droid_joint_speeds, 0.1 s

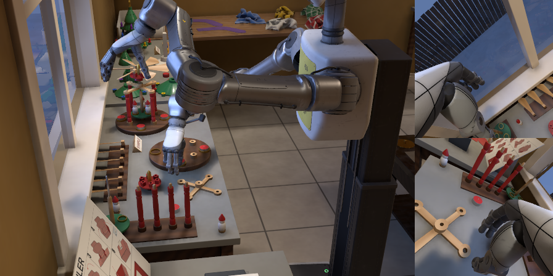R joints 31 46 -46 116 63 -62 -13, 545 -134 70, -2 0 -100, 33 94 0, 47, tips 13 19 134, 26 82 135, 6 82 135, -11 44 71. L joints 93 39 -59 103 65 -98 79, 675 12 489, 0 0 -100, -100 0 0, 104, tips 9 10 133, 25 -112 135, 6 -113 135, -11 -113 131. Torso joints 776. Base. Camera 468 1440 1015, -2 -89 -47, -100 3 -2

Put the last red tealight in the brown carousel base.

[-0.06, -0.63, -0.09, -0.08, -0.96, -0.28, 0.85, 0.55, 0.000, 0.000, 0.000, 0.000, 0.000, 0.000, 0.000, 0.000, 0.000, 0.000, 0.000, 0.000, 0.01, 0.00, 0.00, 0.00, 0.00, 0.00, 0.00, 0.00, 0.000, 0.000, 0.000, 0.000, 0.000, 0.000, 0.000, 0.000, 0.000, 0.000, 0.000, 0.000, -0.003, 0.000, 0.000, 0.00]
